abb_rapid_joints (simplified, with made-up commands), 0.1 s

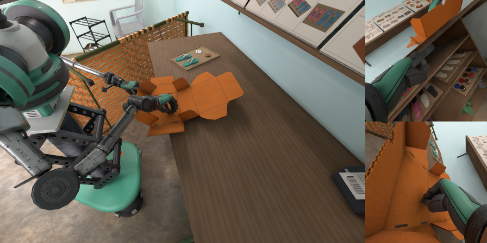R joints 36 42 -47 114 40 -49 -19, 503 -59 818, 41 -2 -91, 39 91 16, 0, tips 12 49 121, 21 45 123, 3 50 125, -12 51 122, -28 53 109. L joints -39 40 0 116 148 -12 -124, 345 224 708, 49 -28 -83, -72 41 -56, 0, tips 39 -84 86, 27 -144 96, 5 -40 64, -10 -37 59, -21 -38 54. Torso joints 232. Base. Camera 476 -617 1369, 10 66 -75, 98 -20 -4
T_ROB_R: MoveAbsJ [35.5,41.5,-47.5,113.7,40.1,-48.9,-18.8], v10, fine, tool0;
T_ROB_R: g_MoveTo 0.0;
T_ROB_R: Set_thumb [11.9,48.6,121.1];
T_ROB_R: Set_index [20.6,44.9,123.1];
T_ROB_R: Set_middle [2.6,49.7,124.6];
T_ROB_R: Set_ring [-12.4,51.0,121.8];
T_ROB_R: Set_little [-27.7,53.0,109.0];
T_ROB_L: MoveAbsJ [-38.5,40.1,-0.3,115.6,148.2,-12.3,-123.5], v10, fine, tool0;
T_ROB_L: g_MoveTo 0.0;
T_ROB_L: Set_thumb [39.2,-83.6,85.6];
T_ROB_L: Set_index [27.2,-143.8,96.3];
T_ROB_L: Set_middle [5.2,-40.2,64.1];
T_ROB_L: Set_ring [-10.0,-37.4,58.9];
T_ROB_L: Set_little [-21.3,-38.0,54.4];
Set_torso [231.8];
Set_base [0.0,0.0,0.0];

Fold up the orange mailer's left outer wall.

T_ROB_R: MoveAbsJ [35.1,41.1,-48.2,112.2,39.9,-48.3,-19.3], v100, fine, tool0;
T_ROB_R: Set_thumb [20.6,78.5,101.6];
T_ROB_R: Set_index [19.2,28.6,113.5];
T_ROB_R: Set_middle [4.9,39.5,118.9];
T_ROB_R: Set_ring [-12.5,51.3,121.7];
T_ROB_R: Set_little [-27.0,53.3,109.5];
T_ROB_L: MoveAbsJ [-32.0,39.2,-3.1,112.7,143.0,-11.0,-117.5], v300, fine, tool0;
T_ROB_L: Set_thumb [39.7,-83.7,85.9];
T_ROB_L: Set_middle [5.2,-40.3,64.1];
T_ROB_L: Set_ring [-10.2,-37.4,59.0];
T_ROB_L: Set_little [-20.6,-37.6,54.9];
Set_base [0.1,-0.1,0.0];
